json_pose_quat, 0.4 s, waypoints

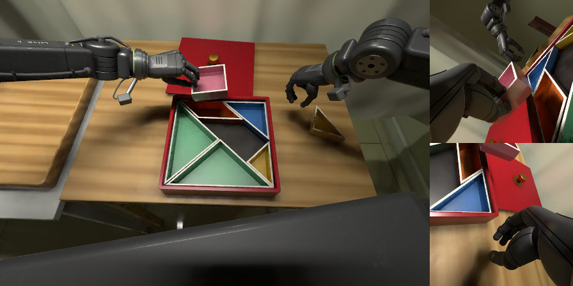R 418 -275 983, -8 -11 -99, 83 55 -13, 16, tips 13 25 104, 20 53 105, 5 54 105, -9 34 55, -18 33 50. L 500 -12 1004, 16 -55 -82, 14 84 -53, 0, tips 13 -33 103, 19 -46 105, 5 -47 104, -9 -36 47, -18 -35 43. Base. Head -9 62. Camera 117 -11 1390, 46 -7 -88, -16 -99 0
{"right": {"position": [0.418, -0.275, 0.983], "rotation": [0.009, -0.470, -0.880, 0.070], "gripper": 0.016, "thumb": [0.013, 0.025, 0.104], "index": [0.020, 0.053, 0.105], "middle": [0.005, 0.054, 0.105], "ring": [-0.009, 0.034, 0.055], "little": [-0.018, 0.033, 0.050]}, "left": {"position": [0.500, -0.012, 1.004], "rotation": [0.096, 0.047, 0.953, -0.283], "gripper": 0.000, "thumb": [0.013, -0.033, 0.103], "index": [0.019, -0.046, 0.105], "middle": [0.005, -0.047, 0.104], "ring": [-0.009, -0.036, 0.047], "little": [-0.018, -0.035, 0.043]}, "base": [0.000, 0.000, 0.000], "head": [-0.157, 1.080]}

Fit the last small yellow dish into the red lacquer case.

{"right": {"position": [0.391, -0.330, 0.961], "rotation": [0.002, -0.268, -0.963, 0.014], "middle": [0.005, 0.053, 0.105], "little": [-0.018, 0.033, 0.049]}, "left": {"position": [0.434, -0.066, 1.004], "rotation": [0.024, 0.298, 0.913, -0.277], "thumb": [0.015, -0.045, 0.099], "index": [0.018, -0.039, 0.102], "middle": [0.005, -0.040, 0.101], "little": [-0.018, -0.034, 0.043]}, "head": [-0.160, 1.080]}
